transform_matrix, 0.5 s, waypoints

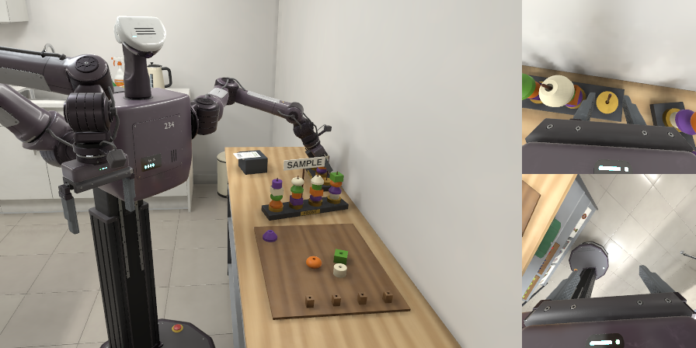R 332 -293 318, 0 0 -100, 0 -100 0, 110. L 265 758 100, 37 44 -82, 76 -65 0, 50. Base. Camera 993 -640 702, -57 73 -38, 78 62 3
right matrix: 1.000 0.000 -0.002 0.332 0.000 -1.000 0.000 -0.293 -0.002 0.000 -1.000 0.318; gripper: 0.110
left matrix: 0.533 0.760 0.371 0.265 0.623 -0.650 0.436 0.758 0.572 -0.001 -0.820 0.100; gripper: 0.050
base: 0.000 0.000 0.000

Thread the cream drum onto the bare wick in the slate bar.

right matrix: 1.000 0.000 -0.001 0.332 0.000 -1.000 0.002 -0.293 -0.001 -0.002 -1.000 0.318
left matrix: 0.591 0.692 0.415 0.290 0.568 -0.722 0.394 0.708 0.573 0.003 -0.820 0.200
